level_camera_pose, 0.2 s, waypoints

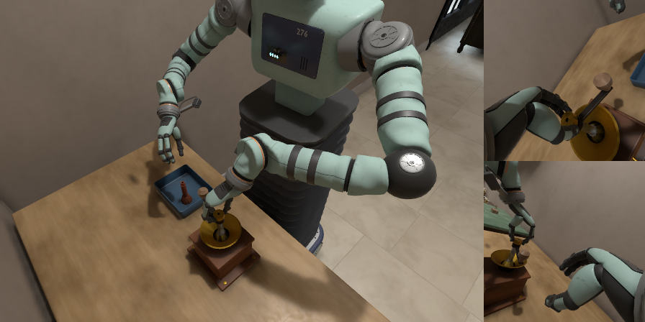R -196 592 599, 24 85 -47, -30 -40 -86, 46, tips 13 10 105, 20 69 106, 5 68 106. L -64 622 422, 1 100 0, 88 0 47, 20, tips 14 -24 104, 20 -56 105, 6 -57 105. Base. Camera 1653, -1 72 70, 100 1 0
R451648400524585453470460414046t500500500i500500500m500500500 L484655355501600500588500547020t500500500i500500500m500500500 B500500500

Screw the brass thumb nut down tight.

L484655355501600500600499503005t499483494i499508498m500508497
